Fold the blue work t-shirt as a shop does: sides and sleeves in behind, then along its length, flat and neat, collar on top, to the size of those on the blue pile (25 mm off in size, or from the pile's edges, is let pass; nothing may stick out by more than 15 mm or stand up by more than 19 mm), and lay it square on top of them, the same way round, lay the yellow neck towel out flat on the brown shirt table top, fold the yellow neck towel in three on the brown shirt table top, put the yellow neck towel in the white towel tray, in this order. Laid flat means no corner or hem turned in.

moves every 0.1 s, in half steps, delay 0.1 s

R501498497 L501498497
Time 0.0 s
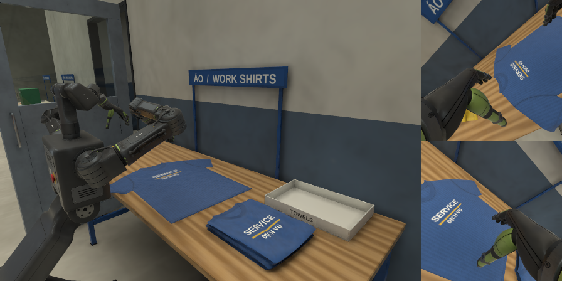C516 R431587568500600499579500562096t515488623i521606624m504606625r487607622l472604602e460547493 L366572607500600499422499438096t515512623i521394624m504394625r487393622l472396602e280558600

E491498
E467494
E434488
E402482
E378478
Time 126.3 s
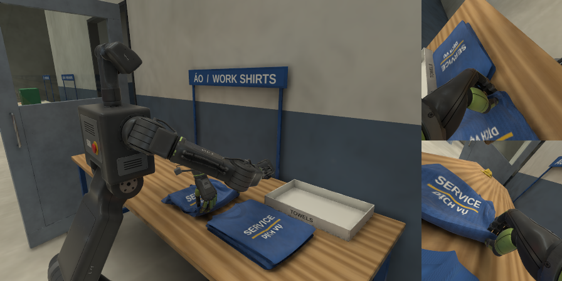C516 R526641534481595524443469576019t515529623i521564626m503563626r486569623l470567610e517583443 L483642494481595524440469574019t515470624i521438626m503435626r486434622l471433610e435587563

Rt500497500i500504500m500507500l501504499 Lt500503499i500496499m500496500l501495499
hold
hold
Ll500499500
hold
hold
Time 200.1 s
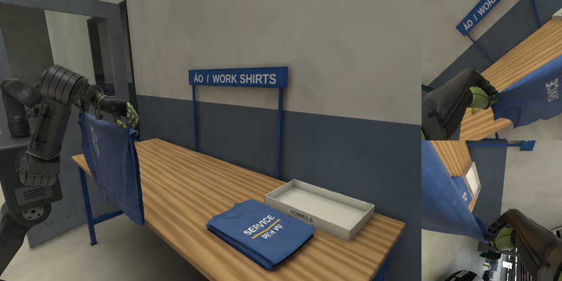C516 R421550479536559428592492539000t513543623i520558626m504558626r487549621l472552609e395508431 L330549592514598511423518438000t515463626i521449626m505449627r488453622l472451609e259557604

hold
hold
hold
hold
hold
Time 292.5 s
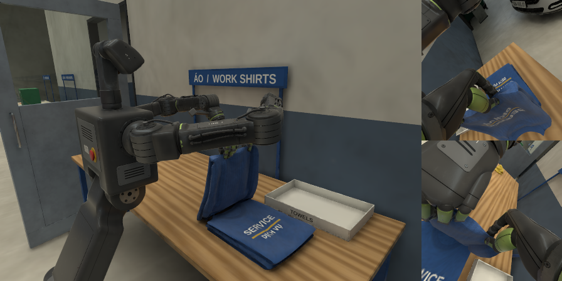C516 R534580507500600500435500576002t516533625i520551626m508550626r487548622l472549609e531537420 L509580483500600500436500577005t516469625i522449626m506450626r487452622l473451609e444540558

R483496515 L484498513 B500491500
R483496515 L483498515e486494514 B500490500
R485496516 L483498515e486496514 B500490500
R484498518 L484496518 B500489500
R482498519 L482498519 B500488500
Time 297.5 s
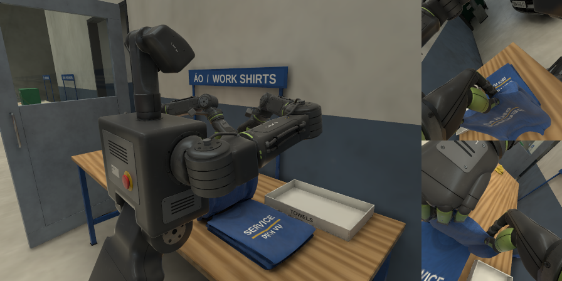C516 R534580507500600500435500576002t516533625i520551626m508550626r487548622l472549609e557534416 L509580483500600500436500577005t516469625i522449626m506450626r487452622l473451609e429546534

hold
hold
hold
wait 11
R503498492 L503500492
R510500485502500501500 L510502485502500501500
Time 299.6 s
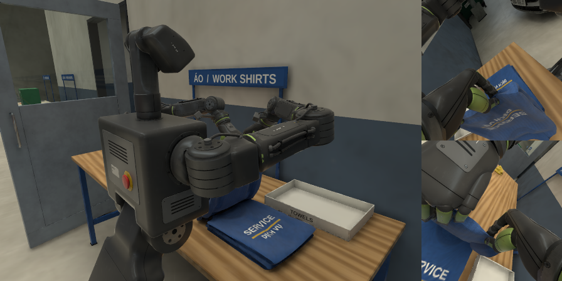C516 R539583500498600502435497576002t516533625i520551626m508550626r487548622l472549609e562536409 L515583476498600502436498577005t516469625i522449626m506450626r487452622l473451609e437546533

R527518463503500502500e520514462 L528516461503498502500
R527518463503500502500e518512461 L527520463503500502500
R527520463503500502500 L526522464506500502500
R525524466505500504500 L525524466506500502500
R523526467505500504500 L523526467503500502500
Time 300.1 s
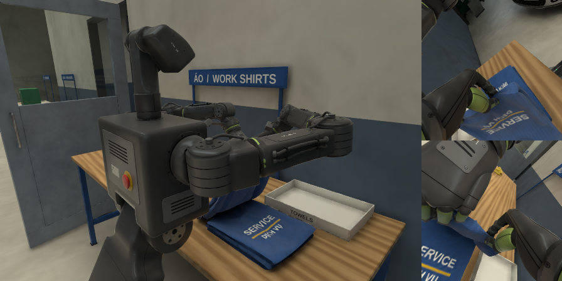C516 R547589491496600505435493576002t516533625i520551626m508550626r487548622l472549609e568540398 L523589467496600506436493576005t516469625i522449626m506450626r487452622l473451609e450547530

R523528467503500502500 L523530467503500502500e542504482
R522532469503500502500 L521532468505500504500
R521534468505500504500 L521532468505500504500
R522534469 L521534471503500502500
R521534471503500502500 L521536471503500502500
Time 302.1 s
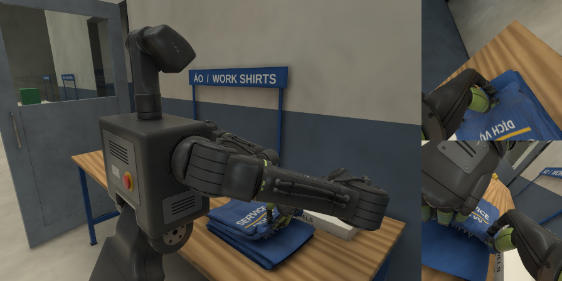C516 R571628461482596523438471573002t516534625i522551626m509551627r487548622l472549609e570569368 L547629437482596522438471573004t516469625i522450626m506450626r487452622l473451609e489561500

R516532477505500504500 L516534477505500504500e515544456
R513528480505500504500 L513528480506500502500e510542459
R510520485503500502500 L507520485504500501500e509532466
R505512491502500501500 L503512490503500502500e504520475
R500504497502500501500 L501506496502500501500
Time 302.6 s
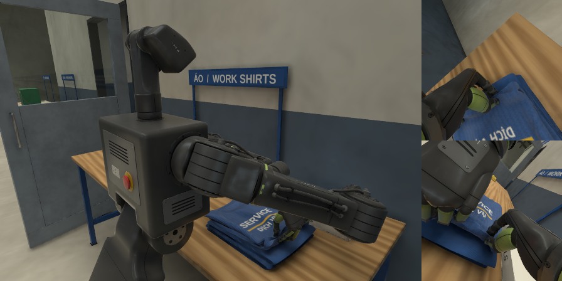C516 R575636455479594527439466572002t516534625i522551626m509551627r487548622l472549609e569574366 L551637431479594526439466572004t516469625i522450626m506450626r487452622l473451609e493572490

R498500499
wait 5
R498496499
L498498499
hold
R497498500 L497498500
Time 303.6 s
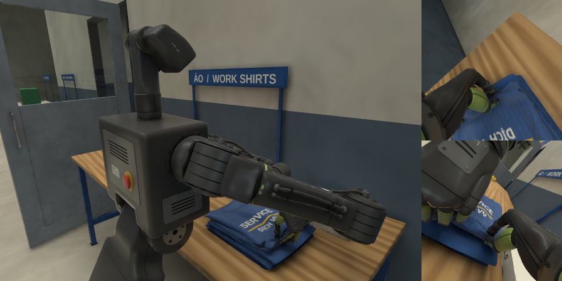C516 R575636455479594527439466572002t516534625i522551626m509551627r487548622l472549609e568575366 L551637431478594527439466572004t516469625i522450626m506450626r487452622l473451609e493573488

hold
L497498500
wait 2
R500500497 L500500497
R501502496 L501502496
R502504494 L501504493
R501504493 L501504493
R502506491 L501506493
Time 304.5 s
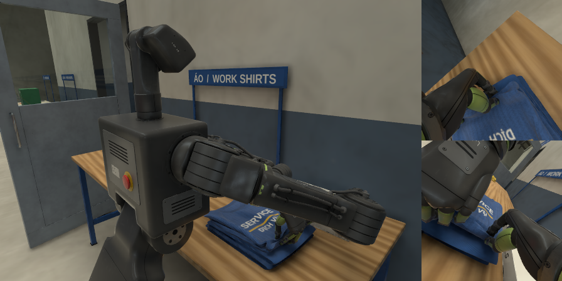C516 R576637454478594527439465571002t516534625i522551626m509551627r487548622l472549609e568576366 L552638430478594527439466572004t516469625i522450626m506450626r487453622l473451609e493573487

R502508491 L501508493
R502508494 L501508493
R501508496 L502508494
R499508494 L501510496
R499508494 L498508496e496516492
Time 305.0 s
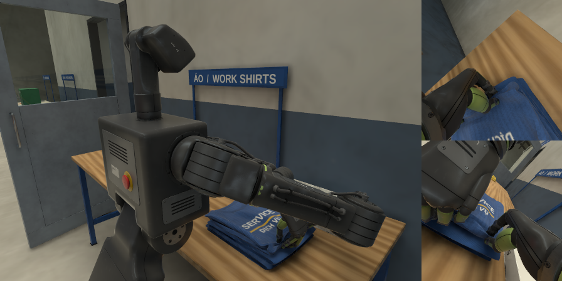C516 R577639453479594527439465571002t516534625i522551626m509551627r487548622l472549609e568577366 L553640429478594527439465572005t516469625i522449626m506450626r487453622l473451609e494574484

L498506496m499513493
hold
hold
Lt505458480
hold
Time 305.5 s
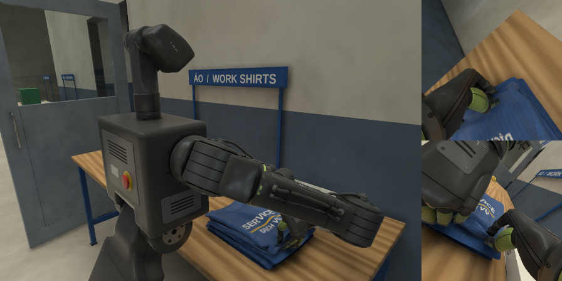C516 R577640452478594528439465571002t516534625i522551626m509551627r487548622l472549609e567577366 L553641428478594527440465572004t515469625i522449626m502451626r487453622l473451609e494576483

hold
Rt502530487i498488495m496493496r500505500l498506501 Lt504468487i498514493m503504496r500494501l498494501
Rt500505497i499509500m496510499r499516501l497520502 Lt501493497i500492500m501487500r499483501l497485502
Rt499484500i500525500m497522500r499526501l499529501 Lt500513500i500476500m501473500r498471500l499472500
Rt499477500i500525500m499524500r500527500l501524499 Lt500519500i501477500m501474499r500477500
Rt499476500i500523498m499519498r502515498 Lt501520499i500478499m500480499r502489499
Ri500510499m499511499r501507498l502506498 Lt501514498i499479498m501489499r502493499l502492499
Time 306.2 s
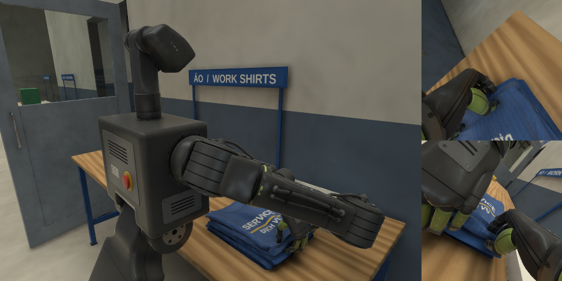C516 R577641452478594527439465572030t515526624i521571626m505570627r486573623l470576611e567577366 L553641428478594527440465572032t515478625i521434625m503429625r486427623l471426611e494576483

R496498502t500496500i500503500m500504500r501502499 Lt501508498i499489498m500498500
Rt500502500m500501500l501502500 Lt500499500i500499500
Ri500498500m500499500 Lt499495501i500505501
Ri500499500
Lt500497501
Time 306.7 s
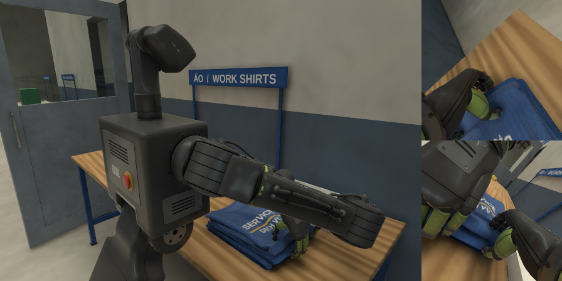C516 R577641452479594527439466572052t515513624i521580626m504580625r488580622l472582609e567577366 L553642428478594527439466572055t515489623i521418625m504420625r488420622l473418610e494576483

hold
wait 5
R497496500
R500488497 L500490497
R502478494 L502478494
R505468491 L505466491498500499500
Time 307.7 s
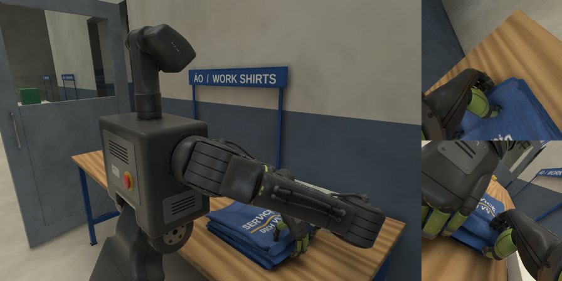C516 R577640452479594527439466572051t515514624i521579626m504579625r488580622l472582609e567577366 L553641428478594527439466572051t515486624i521420625m504420625r488420622l473418610e494576483

R506460489498500499500 L505460491
R505456491495500496500 L502458491497500498500
R504454495495500496500 L500456490495500496500
R502456497495500496500 L498454493495500496500
R503456500495500496500e508472496 L498454493495500496500
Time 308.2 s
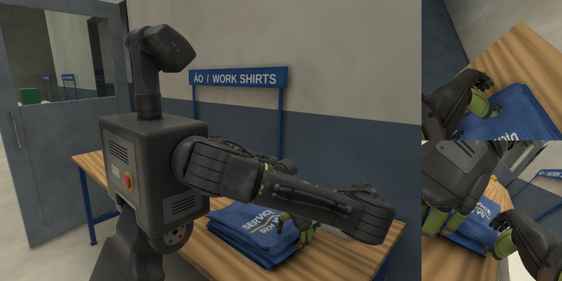C516 R580630449480595525439468572050t515514624i521579626m504579625r488580622l472582609e569571362 L555631425480595525439468573051t515486624i521420625m504420625r488420622l473418610e495572484

R503462500495500496500e509474502 L497462495495500496500
R503468500497500498500 L495470496
R497480500 L496482499
R497492500 L497492500
hold
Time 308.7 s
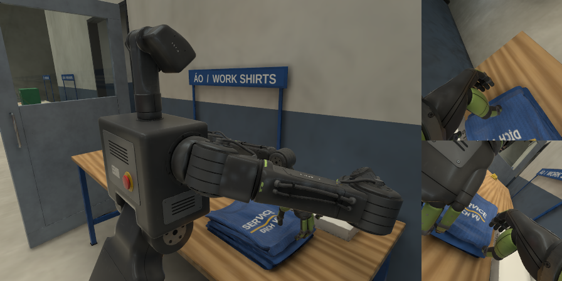C516 R581622449483596522438472573050t515514624i521579626m504579625r488580622l472582609e571566361 L555623424482596522438472574051t515486624i521420625m504420625r488420622l473418610e495569486

hold
L488490508500498497500
L479480519498496496500
L468468534495494493500
L460460544493490492500e466488565
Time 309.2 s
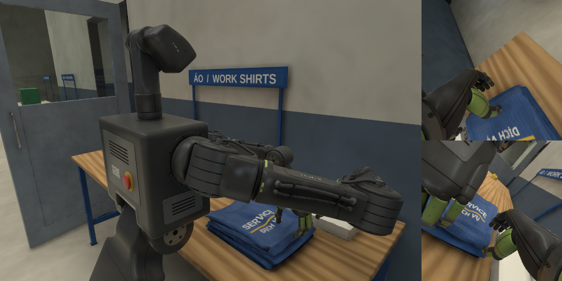C516 R581622449483596522438472573050t515514624i521579626m504579625r488580622l472582609e571566361 L553621426483596521437473573051t515486624i521420625m504420625r488420622l473418610e494569489

L451456555493488492500
L446454562493488492500
L443460565492488491500
L444466568492486491500
L442474569495482491500
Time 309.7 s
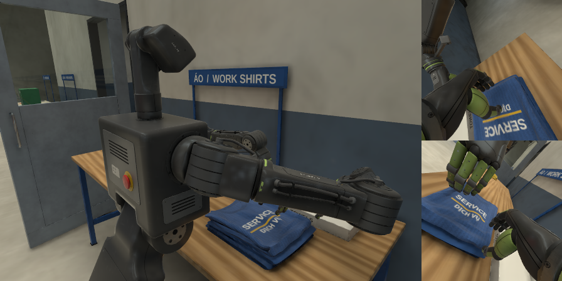C516 R581622449483596522438472573050t515514624i521579626m504579625r488580622l472582609e571566361 L541610440490599513428484567051t515486624i521420625m504420625r488420622l473418610e480566509

L444480570497476490500
L444482573499474492500
L447482576499476492500
L448484579497476490500e404490544
L447486580497474490500
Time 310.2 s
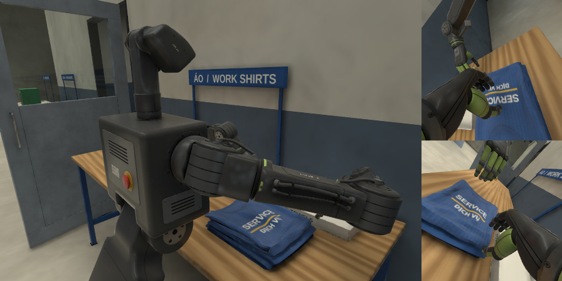C516 R581622449483596522438472573050t515514624i521579626m504579625r488580622l472582609e571566361 L527604460497600508414494551051t515486624i521420625m504420625r488420622l473418610e457567525

L447488580497474490500
L447492580497476490500
L447494580499476492500
L446496577499474492500
L447496576501476493500
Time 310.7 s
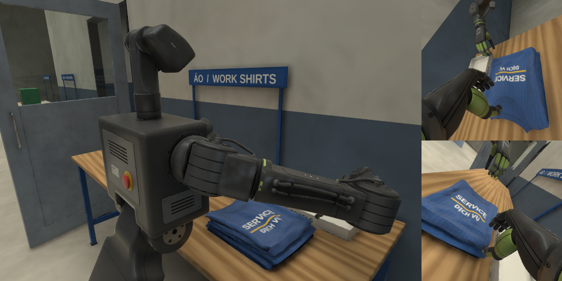C516 R581622449483596522438472573050t515514624i521579626m504579625r488580622l472582609e571566361 L513602482505600506404503529051t515486624i521420625m504420625r488420622l473418610e426564532

L445498576499476494500
L446498575501476496500
L447498573501476496500
L451498568501478496500
L457498558501482496500
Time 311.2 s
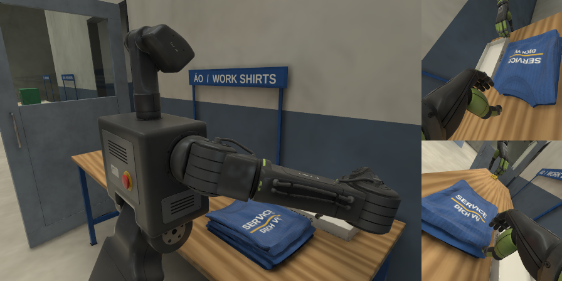C516 R581622449483596522438472573050t515514624i521579626m504579625r488580622l472582609e571566361 L499602503510599507401509506051t515486624i521420625m504420625r488420622l473418610e399557529

L468498544501486498500
L480498528500490500500
L490498513
hold
L498498499501500498500
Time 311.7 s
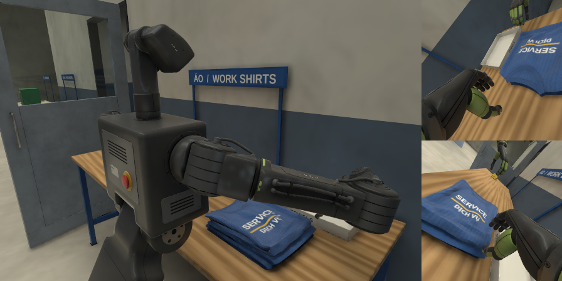C516 R581622450483596522438472573050t515514624i521579626m504579625r488580622l472582609e571566361 L492602514511599508401511494051t515486624i521420625m504420625r488420622l473418610e387552524

L500498497
hold
Rt501501500
Rt516508501i501510500m500505501r500501500
Rt542529493i502530495m500520502r499511501l499503499
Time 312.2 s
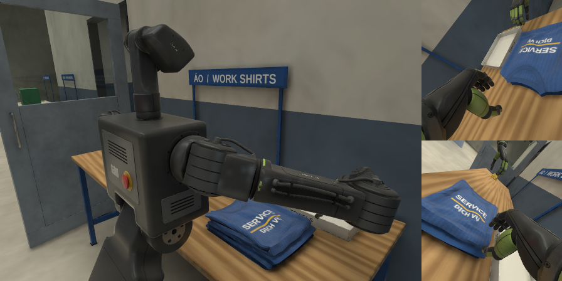C516 R581622450483596522438472573050t515514624i521579626m504579625r488580622l472582609e571566361 L492602514511599509401512494051t515486624i521420625m504420625r488420622l473418610e387552524

Rt552551477i504549484m500543497r497533497l496511497
Rt536566460i504548476m500560482r496550486l491528488
Rt504564455i503529481m501546481r496544482l490534481
Rt485542470i502513489m501525485r497532479l492527481
Rt485520487i501507492m500510491r499514489
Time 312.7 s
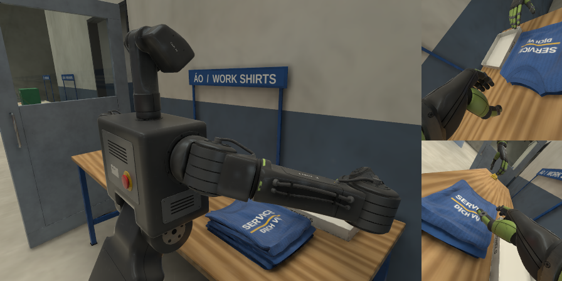C516 R581622450483596522438472573040t573583587i526636605m504641613r484629611l464608599e571566361 L492602514511599509401512494051t515486624i521420625m504420625r488420622l473418610e387552524

Rt492505499i501505494m500507492r500507493l499505494
R497500498t496502500r500503497
R492502494m500503497l500501498
R484506488503500502500
R475514477506500505500
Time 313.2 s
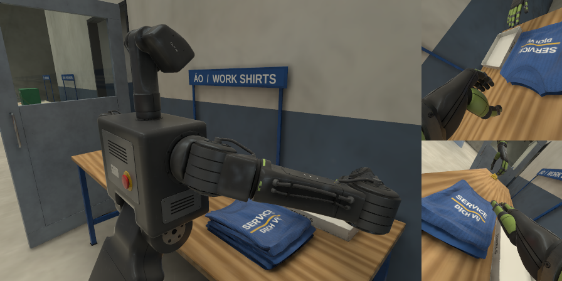C516 R580622449483596522438472573029t557604575i527643597m504653602r483645598l460622586e571566360 L492602514511599509401512494051t515486624i521420625m504420625r488420622l473418610e387552524

R465520470508500506500t501500500
R456526465508500506500
R450530463509500507500
R450532463511500509500t499500500e486516460
R449534465510498510500t498501500
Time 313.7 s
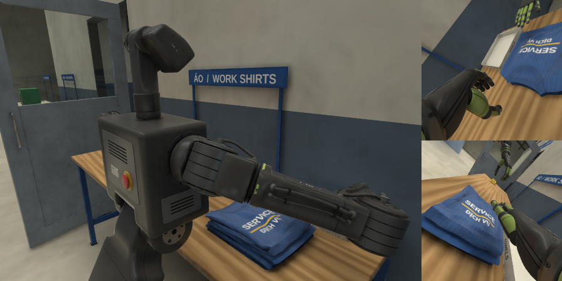C516 R570628442477593528440464571030t557603574i527643596m504653602r483645597l460623585e567571349 L492602514511599509401512494051t515486624i521420625m504420625r488420622l473418610e387552524

R449534465508498509500
R451534466509500507500t500501500
R452536467509500507500t500500499
R449536467508500509500t501500500
R450536470508500509500
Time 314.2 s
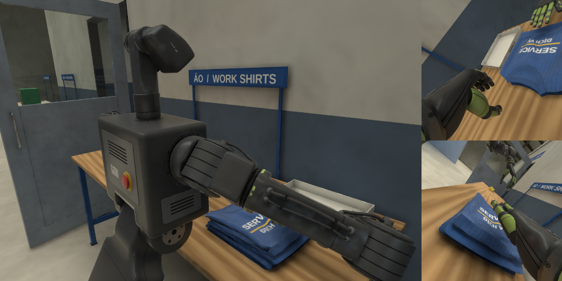C516 R556638433470588536443453567029t557604574i527643596m504653602r483645597l460623585e562575340 L492602514511599509401512494051t515486624i521420625m504420625r488420622l473418610e387552524

R451538469509498507500e471534475
R456534472508498506500e467538477
R459530478506500505500t498501500e471532482
R470522486505500504500e479522488
R480518489503500502500e485518493
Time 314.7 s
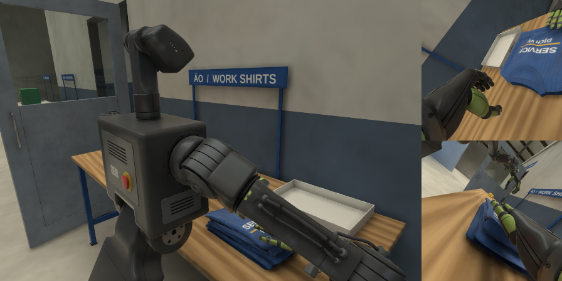C516 R544647426464583542446444563029t557604574i527643596m504653602r483645597l460623585e555583333 L492601514511599509401512494051t515486624i521420625m504420625r488420622l473418610e387552524

R489514494t500499500
R494512498502500501500t501499500
R498516499t501500500
R498520499
R497522498
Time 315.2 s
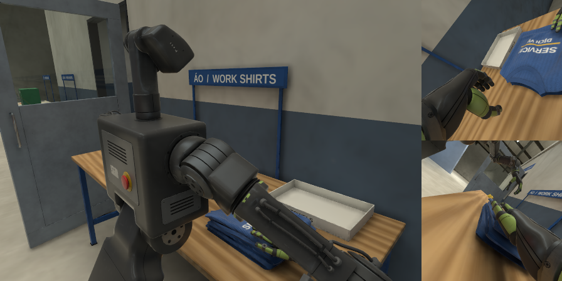C516 R541652425463582544447442562030t556604574i527643596m504653602r483645597l460623585e552587333 L492602514511599509401512494051t515486624i521420625m504420625r488420622l473418610e387552524

R497522498t499500500
R498520499e489520507
R498520499e487522507
R498518499
R500514497i500500501
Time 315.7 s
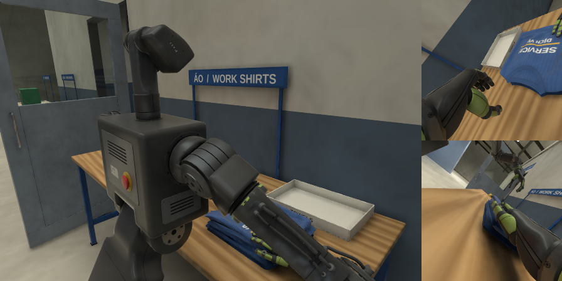C516 R541658425462582544447442562029t555604574i527643596m504653602r483645597l460623585e550592335 L492602514511599509401512494051t515486624i521420625m504420625r488420622l473418610e387552524

R498510496500500500500
Rt501500500
hold
Ri499498502r500499500
Rt499500501l500499501
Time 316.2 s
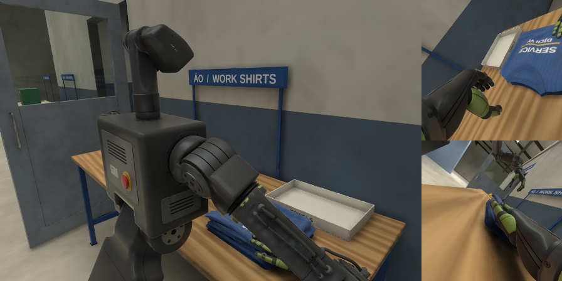C516 R541660424462581544447442561030t557604574i527644596m504654602r482645597l460623584e549593335 L492602514511599509401512494051t515486624i521420625m504420625r488420622l473418610e387552524

hold
Rt498501501
Rr500500501l500499502
Rt499501500i501498502
Rt496502500l500499502
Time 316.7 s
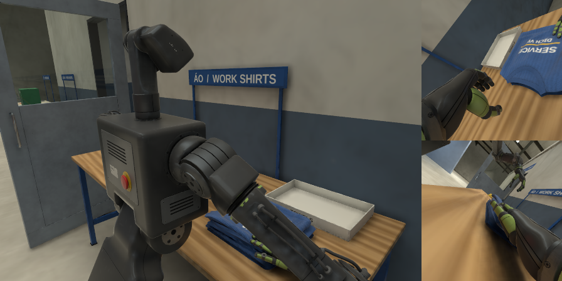C516 R540660424462581545447442561031t558603575i526644597m504654602r482645597l460623585e549593335 L492602514511599509401512494051t515486624i521420625m504420625r488420622l473418610e387552524

Rt498501500
Ri500499501
Rt501500500l501500500
Rl500500499
R500504500l500500499
R500506500i500500501m500499501l500499502
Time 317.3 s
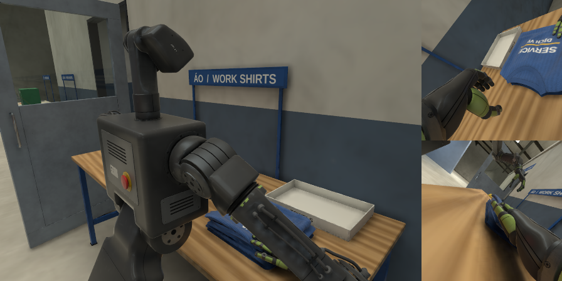C516 R541660424462581545447442561029t556604574i527643597m504654602r482645597l460624584e549593335 L492602514511599509401512494051t515486624i521420625m504420625r488420622l473418610e387552524

R500508497496500499500t499500500r500499501
R500510497l500498503
R500512497497500498500i499500500
Rl500498502
Rt499500500r499499501
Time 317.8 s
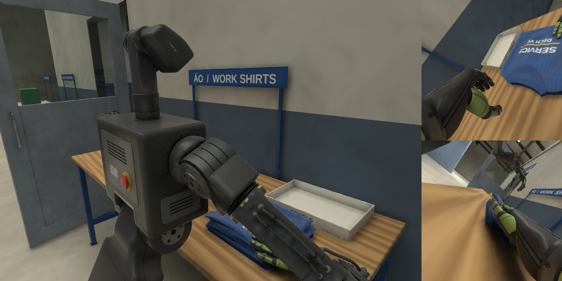C516 R541660424463582544446442561030t554604574i527645596m504654601r483645597l460624584e549593336 L492602514511599509401512494051t515486624i521420625m504420625r488420622l473418610e387552524

Rm500499502l500498502
Ri500499500
Rt500501500i500499500l500497502
Ri500499499
Ri500500498m500499501l500498502
R500510497496502499500t502499500i500500498l500498503
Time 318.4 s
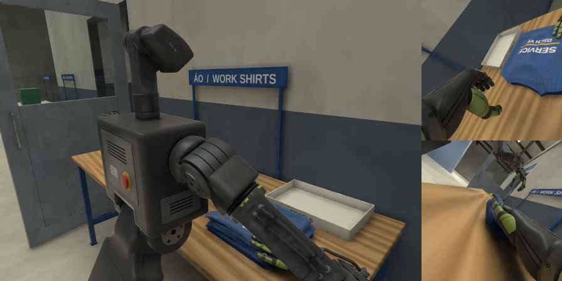C516 R541660424463582544446442561030t554605574i527644596m504654601r482645597l460623584e549593336 L492602514511599509401512494051t515486624i521420625m504420625r488420622l473418610e387552524

Ri501501497m500498501
Ri501501496m500497503r500498502
Ri501502495m500497503
Ri501502495r500498502
R500508497i500500499
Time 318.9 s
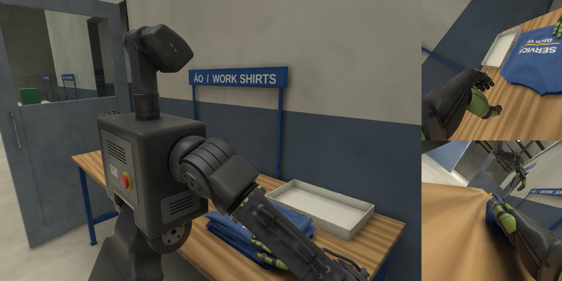C516 R541660424463582544446442562031t555604574i527646593m504653602r482645597l460623585e549593336 L492602514511599509401512494051t515486624i521420625m504420625r488420622l473418610e387552524

R500504497t500501500i500500498
R500494497i500499502
R500480497i500499503l500497503
R502464497t501499500i500498505
R504454501t501499500r501500500
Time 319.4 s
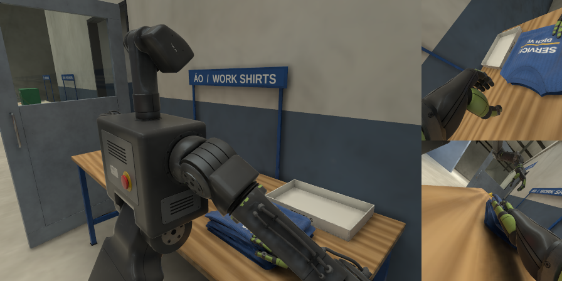C516 R541659424464582543446443562030t555604574i527646592m504652603r482644598l460621586e549592334 L492602514511599509401512494051t515486624i521420625m504420625r488420622l473418610e387552524

R506456505t500500501i499498503m500501499r500501499l500502499
R514462511m500502498l500502498
R527466524r500501499l500502498e519488518
R540470537l500502498
R546476545l500502497
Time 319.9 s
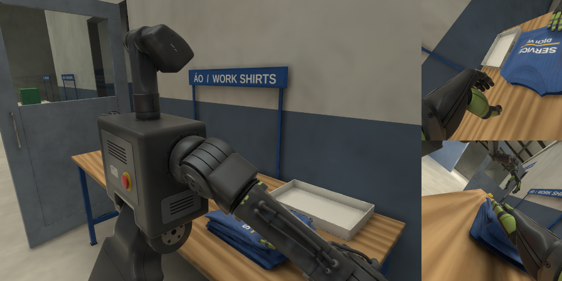C516 R545648427464583543446444563030t556604575i526644596m504653602r482644598l460621587e553587334 L492602514511599509401512494051t515486624i521420625m504420625r488420622l473418610e387552524

R548482546
R546488545
R540496542
R534502537502500501500
R528504530
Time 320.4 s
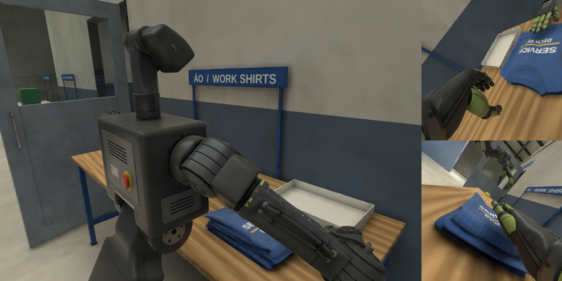C516 R557645440463583543446444563030t555604575i526644596m504653602r483645598l461621588e557590347 L492602514511599509401512494051t515486624i521420625m504420625r488420622l473418610e387552524

R519504521l499502498
R510502513l499502497
hold
Rl500502498
Rl500500499
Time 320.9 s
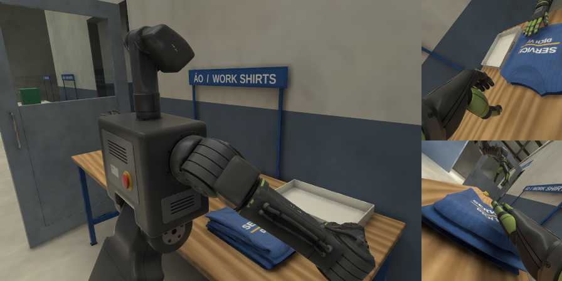C516 R562646445463582543447443562030t555604575i526644596m504653602r483645598l460623586e558592355 L492602514511599509401512494051t515486624i521420625m504420625r488420622l473418610e387552524

R500500497
Rl500499501
R498498499
R491502498
R480514497498502499500e499500489
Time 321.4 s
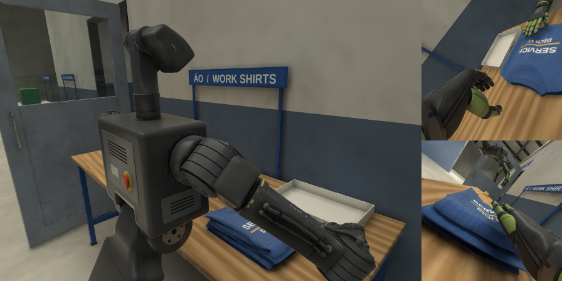C516 R562646445463582543447443562030t555604575i526644596m504653602r483645598l460623585e558592355 L492602514511599509401512494051t515486624i521420625m504420625r488420622l473418610e387552524

R470522496495504496500
R465524495495506493500
R471524495497504495500
R485526496498502499500
R496528499
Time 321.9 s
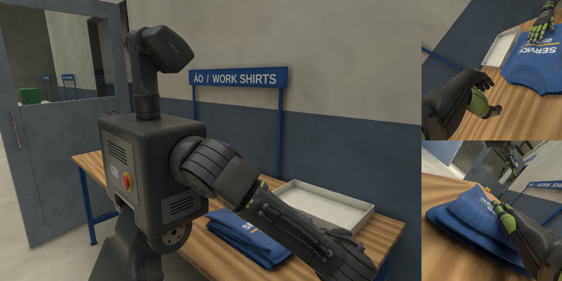C516 R555652444467585542447447566030t555604575i526644596m504653602r483645598l460623585e556593351 L492602514511599509401512494051t515486624i521420625m504420625r488420622l473418610e387553524

R498534499
R498534499
R500530497
R499532494
R498532496
